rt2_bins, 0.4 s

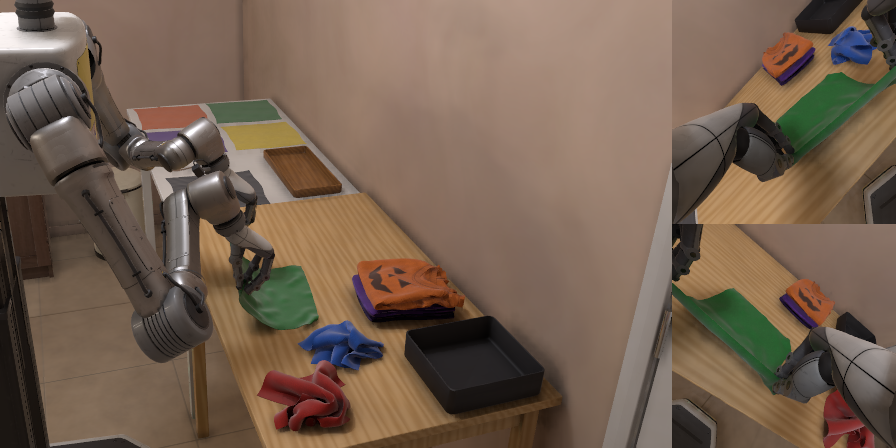R 410 -74 900, -20 -3 -98, 97 13 -20, 0, tips 17 41 135, 25 53 135, 6 53 136, -11 51 132. L 411 158 914, -19 3 -98, -97 14 19, 0, tips 18 -46 132, 25 -59 135, 7 -57 134, -11 -55 131. Base. Camera 230 -1492 1747, 23 87 -44, 97 -24 4

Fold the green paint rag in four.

0 112 128 125 128 135 129 255 128 128 128 128 128 128 128 128 128 128 128 128 111 128 125 129 136 128 255 128 128 128 128 128 128 128 128 128 128 128 128 128 128 128
